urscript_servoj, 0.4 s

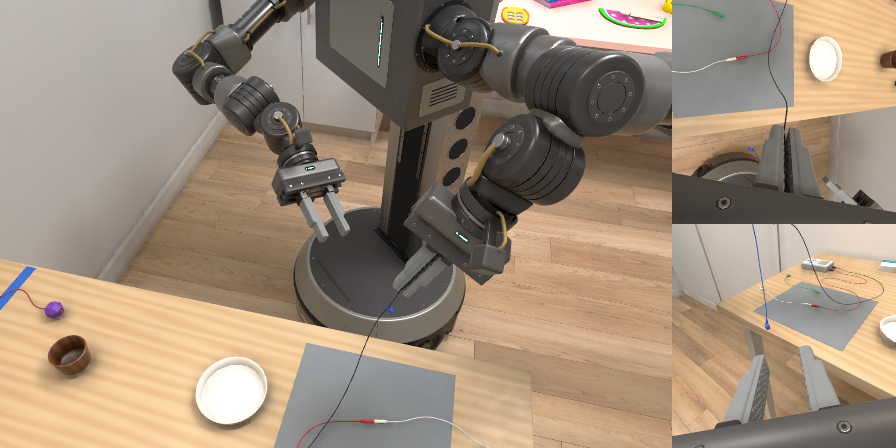R joints 67 -10 -81 94 -28 -25 -116, 394 330 104, 8 94 -34, 99 -2 16, 30. L joints 32 105 -13 118 -68 20 -25, 410 529 197, 47 -20 -86, 45 -79 43, 4. Torso joints 585. Camera 690 799 682, -38 -59 -71, -85 53 2
servoj([1.1636, -0.1675, -1.4109, 1.6419, -0.4833, -0.4337, -2.0209]) # right
rq_move(185) # right
servoj([0.5547, 1.8408, -0.2335, 2.0509, -1.1954, 0.3416, -0.4439]) # left
rq_move(247) # left
set_torso([0.585])

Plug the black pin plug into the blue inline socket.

servoj([1.1634, -0.1684, -1.4112, 1.6405, -0.4834, -0.4333, -2.0211]) # right
servoj([0.6164, 1.8736, -0.3884, 1.9133, -1.1088, 0.3896, -1.0616]) # left
rq_move(255) # left
